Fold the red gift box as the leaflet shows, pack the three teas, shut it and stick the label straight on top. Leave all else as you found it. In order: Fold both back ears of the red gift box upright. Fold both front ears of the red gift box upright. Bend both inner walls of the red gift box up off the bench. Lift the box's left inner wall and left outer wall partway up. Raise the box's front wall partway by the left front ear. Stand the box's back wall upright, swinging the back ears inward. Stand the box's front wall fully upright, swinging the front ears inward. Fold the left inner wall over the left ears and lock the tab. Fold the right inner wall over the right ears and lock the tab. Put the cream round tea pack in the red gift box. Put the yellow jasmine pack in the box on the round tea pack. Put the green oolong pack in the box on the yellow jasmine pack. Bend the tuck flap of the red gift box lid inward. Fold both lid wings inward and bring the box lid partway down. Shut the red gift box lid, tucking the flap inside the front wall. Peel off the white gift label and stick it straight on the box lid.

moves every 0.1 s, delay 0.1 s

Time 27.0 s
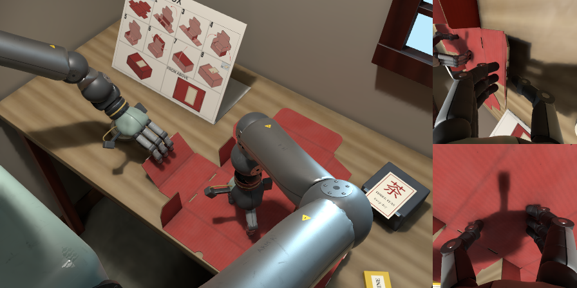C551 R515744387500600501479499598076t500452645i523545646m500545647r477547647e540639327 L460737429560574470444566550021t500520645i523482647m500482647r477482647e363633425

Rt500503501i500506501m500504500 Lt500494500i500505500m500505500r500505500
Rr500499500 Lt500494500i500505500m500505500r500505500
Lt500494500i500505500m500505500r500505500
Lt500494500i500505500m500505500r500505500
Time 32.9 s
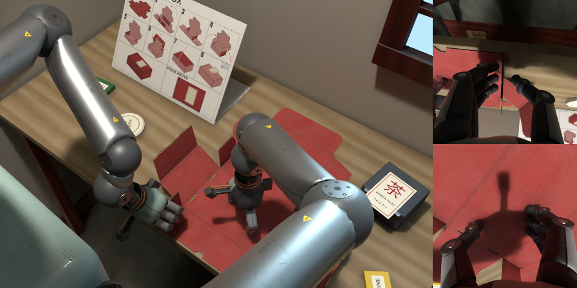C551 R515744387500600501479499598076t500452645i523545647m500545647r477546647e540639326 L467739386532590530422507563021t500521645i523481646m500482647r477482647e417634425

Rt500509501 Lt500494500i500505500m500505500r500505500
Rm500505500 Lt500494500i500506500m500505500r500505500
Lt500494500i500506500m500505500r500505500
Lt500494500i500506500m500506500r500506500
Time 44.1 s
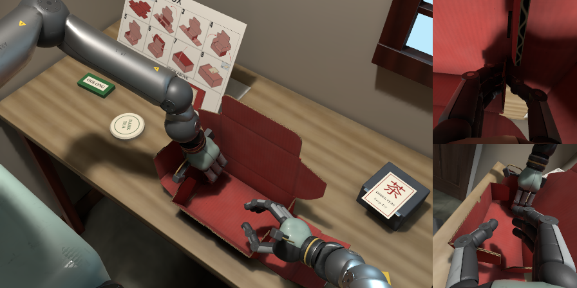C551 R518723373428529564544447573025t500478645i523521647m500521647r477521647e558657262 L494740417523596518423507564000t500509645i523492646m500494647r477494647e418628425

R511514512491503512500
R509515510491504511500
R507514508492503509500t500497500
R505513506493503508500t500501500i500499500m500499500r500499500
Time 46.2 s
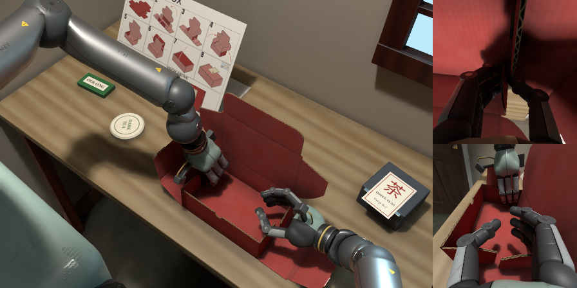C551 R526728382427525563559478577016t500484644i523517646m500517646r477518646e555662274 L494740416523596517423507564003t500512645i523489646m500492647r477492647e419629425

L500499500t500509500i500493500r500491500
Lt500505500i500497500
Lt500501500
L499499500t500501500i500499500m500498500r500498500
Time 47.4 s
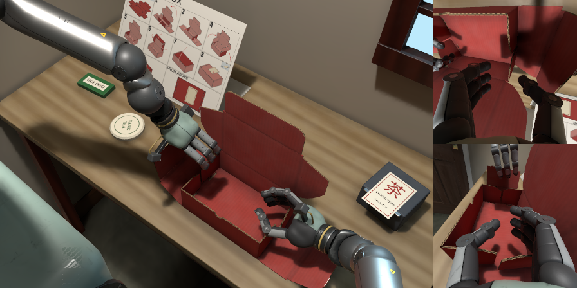C551 R526728382427525563559478578017t500483644i523518647m500517646r477519646e555662274 L487716415547588502435533568051t500535645i523466647m500466647r477466647e387618431

L465481535478511479500
L461498541476511479500
L463513538476510478500
L467528532477509480500
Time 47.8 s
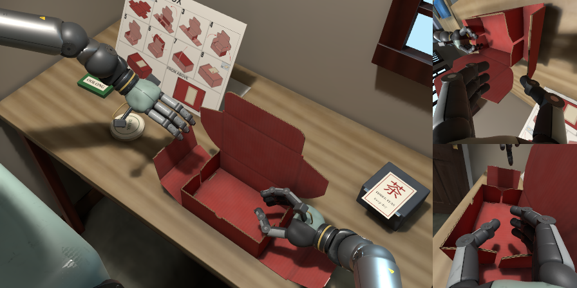C551 R526728382427525563559478578017t500482644i523518647m500517646r477519646e555662274 L473707427571564470461570560055t500537645i523464647m500465647r477465647e358623425

L478539521482507483500
L488546511485506486500
L497545501490504491500
L506537493496501496500
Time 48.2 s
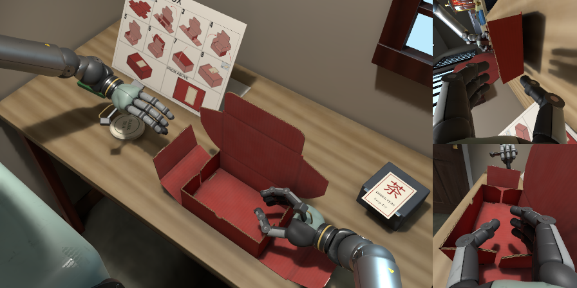C551 R526728382427526563559478578018t500482644i523518647m500517646r477519646e555662274 L463722437579532447489591539055t500537645i523464647m500464647r477465647e365642424

L508524492
R499508496500500502500
L501501499500500500500
hold
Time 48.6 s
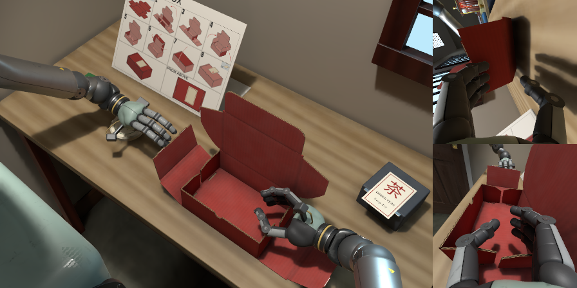C551 R526728383427526563559478578018t500482644i523518647m500517646r477519646e555662274 L465732435579527446493593536055t500537645i523464647m500464647r477465647e371652422

hold
L515500485
L530500472501499501500
L534495469505498506500e505483507
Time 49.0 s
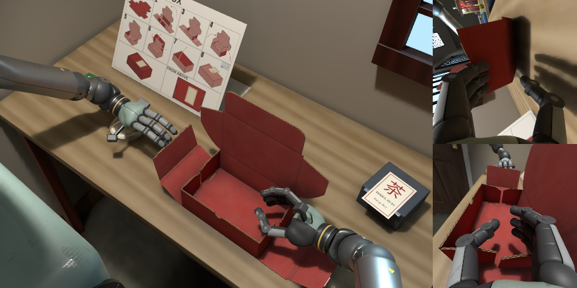C551 R526728383427526563559478578018t500482644i523518647m500517646r477519646e555662274 L467732433579527445493593535055t500537645i523464647m500464647r477465647e372653422

L530490475509496512500e503468512
L527486478514494518500e501460513
L524487479518492523500e502458511
L523487480520492525500
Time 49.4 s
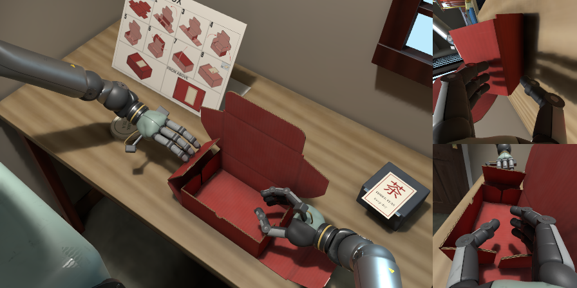C551 R526728383427526563559478578018t500482644i523518647m500517646r477519646e555662274 L480730422576545454476586546055t500537645i523464647m500464647r477465647e373641426

L521491482520492525500t500499500i500501500m500501500
L521495483521492523500i500501500
L520499485522492521500t500498500i500502500m500502500r500502500
L515504489523491517500i500501500r500501500e558484501
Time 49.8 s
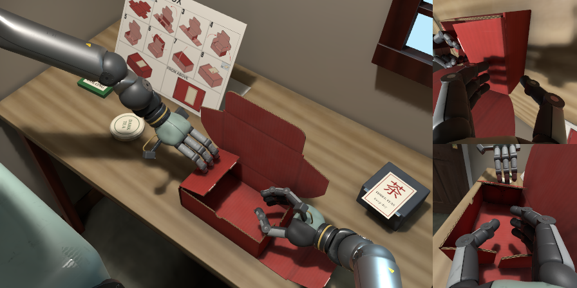C551 R526728383427526563559478578018t500482644i523518647m500517646r477519646e555662274 L489726415557580482444554563054t500537645i523464646m500465647r477465647e383628430

L509507493525491512500t500492499i500504500m500504499r500504499e556490497
L503508496527491506500t500484497i500508499m500508499r500509499e551499492
L501508498528491500500t500482496i500510499m500510498r500510498e547507489
L499508500527491496500t500491498i500506499m500505499r500505499
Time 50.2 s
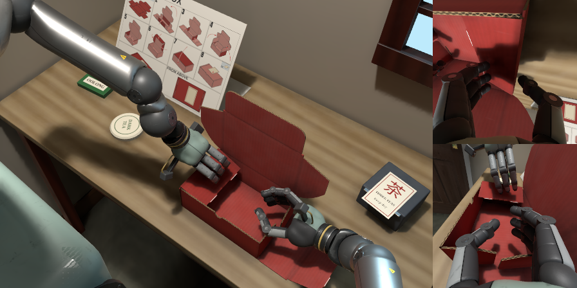C551 R526728382427525563559478578018t500482644i523518647m500517646r477519646e555662274 L493728412541589520429518568044t500531644i523467646m500469646r477468646e406623429

L499506501526492493500t500495500i500507500m500505500r500505500
L499504500522494490500t500495499i500508499m500504500r500504500
L498503500517497490500t500497500i500506500
L497503501513498492500t500494499i500506500m500504500r500504500
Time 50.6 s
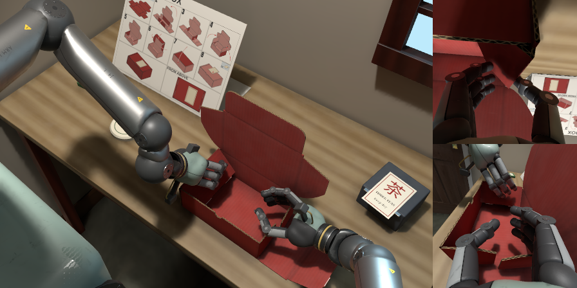C551 R526728382427526563559478578018t500482644i523518647m500517646r477519646e555662274 L493729413545570555422501563029t500523643i523472646m500476646r477476645e420631424

L497502502509499494500t500493499i500506500m500504500r500504500
L496501503505500496500t500493498i500507499m500504499
L496499502t500493498i500508498m500505499r500505499
L497499502t500493498i500509498m500505499r500505499
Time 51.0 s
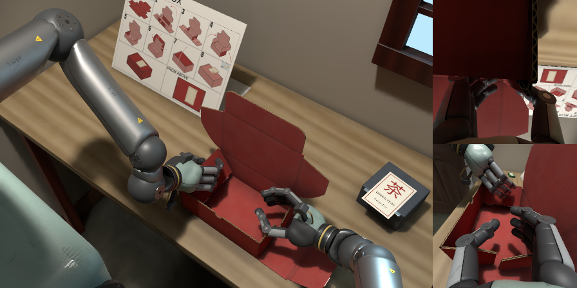C551 R526728382427526563559478578018t500482644i523518647m500517646r477519646e555662274 L492729413551557564422500562020t500518643i523475646m500480645r477480645e423634422

L497500502t500492498i500510498
L497500502t500492498i500511498m500504500r500504500
L497499501t500493498i500512498m500504500r500504500
L497499501t500493498i500513497m500504499r500505499
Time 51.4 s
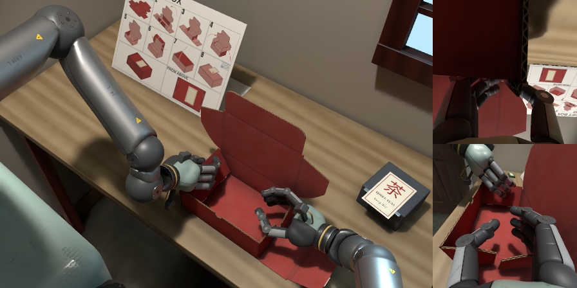C551 R526728382427526563559478578018t500482644i523518647m500517646r477519646e555662274 L491729414551557564422500562010t500513642i523477646m500485644r477485645e423633423

Lt500492498i500515496m500505499r500505499
Lt500492497i500516495m500506499r500504499
Lt500491496i500518495m500506498r500504499
Lt500490496m500507498r500504499
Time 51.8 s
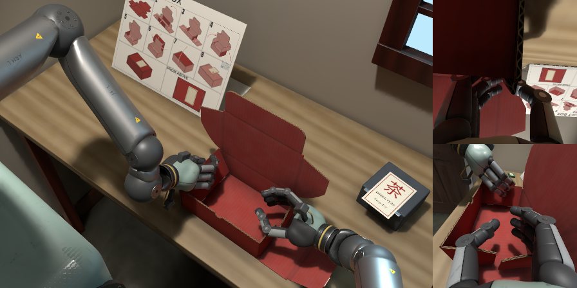C551 R526728382427526563559478578018t500482644i523518647m500517646r477519646e555662274 L490729414551557564422500562006t500511642i523478647m500487645r477490644e423633423

Lt500489495i500519494
L498500501500500501500t500488495i500519494m500508498
Lt500487494i500520493m500509497r500503499
L500502500t500486494i500521493
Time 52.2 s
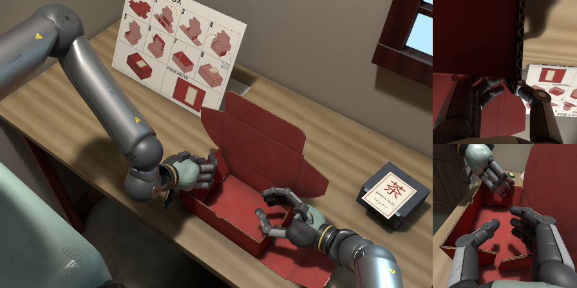C551 R526728382427526563559478578018t500482644i523518647m500517646r477519646e555662274 L490729414551557564422501562005t500510642i523478647m500488645r477493643e423633423

L502503499t500485493m500510496r500503499
L501506499i500521492m500510496
L501509499t500483492i500521493
L501512499
